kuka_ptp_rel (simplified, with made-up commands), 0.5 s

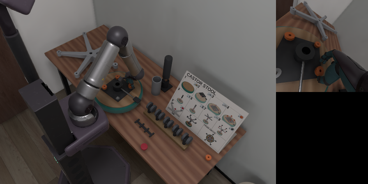R joints -9 51 -4 108 -91 -34 36, 487 152 94, 0 0 -100, 37 93 0, 47, tips 7 15 124, 24 76 125, 6 77 125, -10 40 66, -22 40 59. Torso joints 671. Base. Camera -192 -673 1307, 43 47 -77, 75 -67 1

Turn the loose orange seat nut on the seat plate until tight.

PTP_REL {A1 -2.92, A2 1.43, A3 0.58, A4 -4.38, A5 -1.89, A6 1.58, A7 5.74}
GRIP(44.5)
SET_thumb({thumb_x 5.6, thumb_y 4.0, thumb_z -0.1})
SET_base({forward -0.3, left -0.2, turn_left 0.03})
